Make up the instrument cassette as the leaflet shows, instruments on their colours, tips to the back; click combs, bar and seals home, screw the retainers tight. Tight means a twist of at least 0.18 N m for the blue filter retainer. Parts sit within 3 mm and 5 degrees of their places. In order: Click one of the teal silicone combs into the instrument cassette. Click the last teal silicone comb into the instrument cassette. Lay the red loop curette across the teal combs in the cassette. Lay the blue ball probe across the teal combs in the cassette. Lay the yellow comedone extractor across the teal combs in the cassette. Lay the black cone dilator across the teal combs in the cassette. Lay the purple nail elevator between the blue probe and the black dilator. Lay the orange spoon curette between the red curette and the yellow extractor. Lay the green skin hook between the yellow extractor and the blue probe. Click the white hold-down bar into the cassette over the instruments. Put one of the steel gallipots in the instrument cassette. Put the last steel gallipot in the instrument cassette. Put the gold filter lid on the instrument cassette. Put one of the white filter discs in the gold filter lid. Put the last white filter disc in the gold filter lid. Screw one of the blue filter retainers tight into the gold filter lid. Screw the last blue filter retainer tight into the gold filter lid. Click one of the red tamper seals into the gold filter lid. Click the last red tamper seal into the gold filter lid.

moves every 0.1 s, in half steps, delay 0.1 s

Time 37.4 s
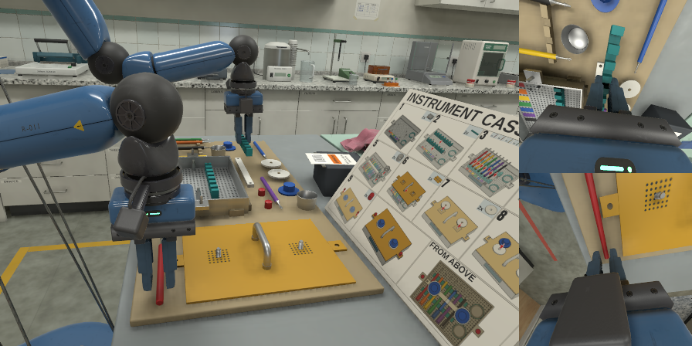C522 R471580341500600500597500524018e393533354 L490570473504600501597496524015e411522464

L435492418
L435492416
L435492416
L437492416498500504500
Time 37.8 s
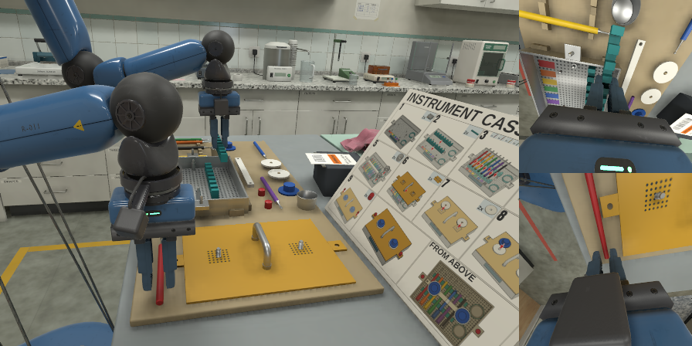C522 R471580341500600500597500524018e393533354 L476568454503600501597497524015e399528458

L439498420
L441508424
L450520435500500502500
L463530452
